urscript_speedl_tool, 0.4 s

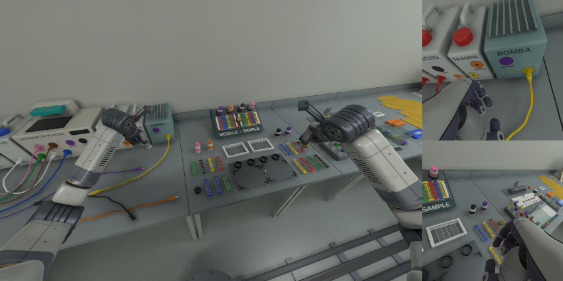R 342 384 399, -22 96 19, 67 0 74, 13, tips 17 28 106, 17 66 108, 6 44 74, -10 40 66, -22 39 60. L -295 475 475, 34 94 -1, 62 -23 -75, 12, tips 17 -28 106, 17 -67 108, 7 -44 74, -10 -40 66, -21 -39 60. Base. Head 0 43. Camera 580, 0 68 73, 100 0 0

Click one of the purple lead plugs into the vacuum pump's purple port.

speedl(in_tool([0.000, 0.000, 0.000, 0.00, 0.00, 0.00]), a=5) # right
rq_move(222) # right
set_thumb([0.000, 0.000, 0.000]) # right
set_index([0.000, 0.000, 0.000]) # right
set_middle([0.000, 0.000, 0.000]) # right
set_ring([0.000, 0.000, 0.000]) # right
set_little([0.000, 0.000, 0.000]) # right
speedl(in_tool([-0.071, -0.001, -0.018, 0.11, -0.05, 0.67]), a=5) # left
rq_move(222) # left
set_thumb([0.000, 0.000, 0.000]) # left
set_index([0.000, 0.000, 0.000]) # left
set_middle([0.000, 0.000, 0.000]) # left
set_ring([0.000, 0.000, 0.000]) # left
set_little([0.000, 0.000, 0.000]) # left
set_base([0.000, 0.000, 0.000])
set_head([0.00, 0.00])
